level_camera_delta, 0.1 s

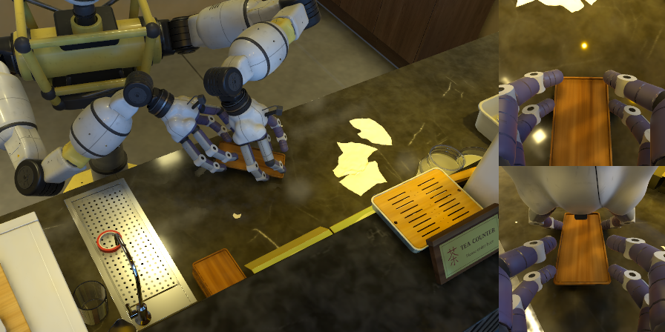R 33 1238 1199, 81 57 -9, -11 0 -99, 85, tips 29 -56 234, 29 55 234, -29 63 235, -29 -62 235. L 181 1262 1181, 53 85 -6, -12 0 -99, 66, tips 29 48 232, 29 -44 232, -29 -63 234, -29 63 234. Camera 2255, 6 74 67, 100 -8 0

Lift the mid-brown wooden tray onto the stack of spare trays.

R496485500499502494501t500500500i500500500m500463493r500537493 L496479498500502495501t500508502i500488502m500508500r500492500
